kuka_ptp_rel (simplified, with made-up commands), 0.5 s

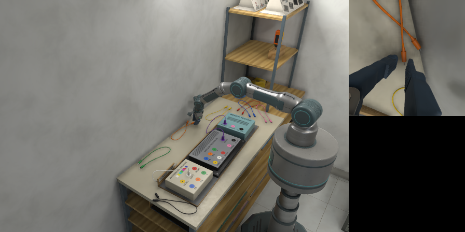R joints 26 82 49 -26 30 143, 733 -398 31, 22 -35 -91, 48 -78 41, 23. Torso joints 337. Base. Camera 315 1462 1325, 25 -80 -55, -96 -29 -2

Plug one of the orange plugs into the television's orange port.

PTP_REL {A1 0.50, A2 4.80, A3 -8.36, A4 8.84, A5 2.29, A6 -10.64}
